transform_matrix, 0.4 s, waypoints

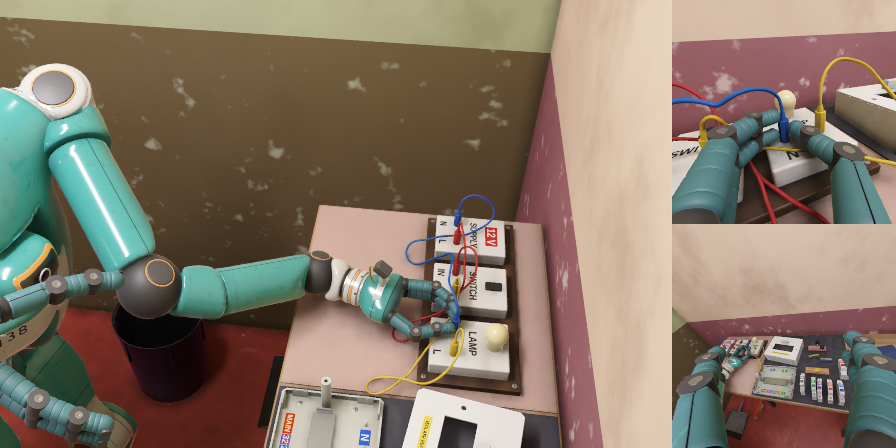R 499 -187 453, 78 53 -34, 50 -85 -17, 126, tips 0 -75 146, 12 74 147, -12 74 147. L 696 309 57, 100 0 -2, -1 -99 -15, 8, tips 0 13 145, 12 -12 146, -12 -12 146. Base. Camera 867 -481 998, -31 66 -68, 91 42 0
right matrix: 0.384 0.499 0.777 0.499 0.036 -0.849 0.527 -0.187 0.923 -0.174 -0.344 0.453; gripper: 0.126; thumb: 0.000 -0.075 0.146; index: 0.012 0.074 0.147; middle: -0.012 0.074 0.147
left matrix: 0.019 -0.006 1.000 0.696 -0.153 -0.988 -0.003 0.309 0.988 -0.153 -0.020 0.057; gripper: 0.008; thumb: 0.000 0.013 0.145; index: 0.012 -0.012 0.146; middle: -0.012 -0.012 0.146
base: 0.000 0.000 0.000

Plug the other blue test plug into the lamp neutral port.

right matrix: 0.385 0.499 0.777 0.499 0.036 -0.849 0.527 -0.187 0.922 -0.175 -0.345 0.452
left matrix: 0.021 -0.006 1.000 0.697 -0.154 -0.988 -0.003 0.309 0.988 -0.154 -0.022 0.059; gripper: 0.018; thumb: 0.000 0.018 0.146; index: 0.012 -0.017 0.147; middle: -0.012 -0.017 0.146
